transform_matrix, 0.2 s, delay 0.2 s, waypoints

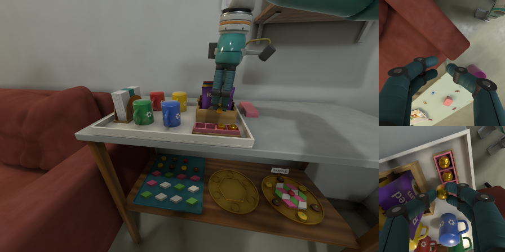R 466 -208 90, 7 0 -100, -77 64 -5, 13, tips 0 -16 145, 12 13 147, -12 14 147. L 419 401 206, 1 0 -100, -97 -24 -1, 13, tips 0 16 146, 12 -14 147, -12 -14 147. Base. Head -18 28. Camera 187 -28 192, 84 -27 -47, -31 -95 0
right matrix: -0.637 -0.768 0.066 0.466 -0.770 0.638 0.003 -0.208 -0.044 -0.049 -0.998 0.090; gripper: 0.013; thumb: 0.000 -0.016 0.145; index: 0.012 0.013 0.147; middle: -0.012 0.014 0.147
left matrix: 0.240 -0.971 0.011 0.419 -0.971 -0.240 0.005 0.401 -0.002 -0.011 -1.000 0.206; gripper: 0.013; thumb: 0.000 0.016 0.146; index: 0.012 -0.014 0.147; middle: -0.012 -0.014 0.147
base: 0.000 0.000 0.000
head: -0.316 0.489

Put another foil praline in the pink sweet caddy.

right matrix: -0.479 -0.878 0.016 0.464 -0.878 0.479 -0.001 -0.186 -0.007 -0.014 -1.000 0.068; gripper: 0.000; thumb: 0.000 -0.010 0.143; index: 0.012 0.009 0.146; middle: -0.012 0.010 0.146
left matrix: 0.240 -0.971 0.011 0.420 -0.971 -0.240 0.004 0.401 -0.001 -0.011 -1.000 0.207; gripper: 0.012
base: 0.000 0.000 -0.001
